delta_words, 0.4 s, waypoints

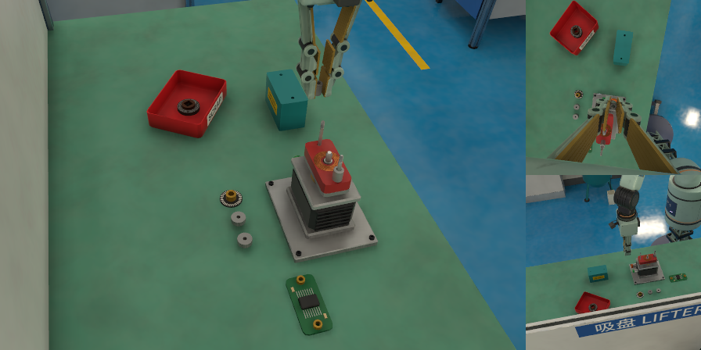R 109 520 704, -1 100 1, 96 1 27, 15. Base. Camera 732, 3 73 68, 100 -3 0

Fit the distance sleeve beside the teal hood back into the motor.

R right 5 up 21 near 66 tipnear 1 tipright 1 close 5 B500500500
